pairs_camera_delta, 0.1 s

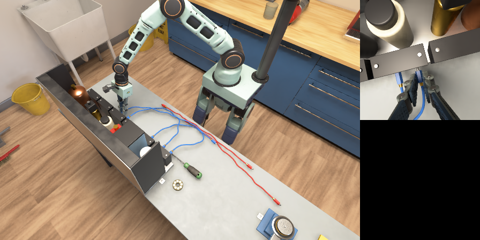R -313 -53 1148, -15 71 69, -75 -54 39, 13. Base. Camera 976, -2 -57 -82

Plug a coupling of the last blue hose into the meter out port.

position x=-9 y=+5 z=-7 rotation rx=-1.2 ry=-0.8 rz=+0.6 grip=-13 | base forward=+0 left=+0 turn_left=+0.0
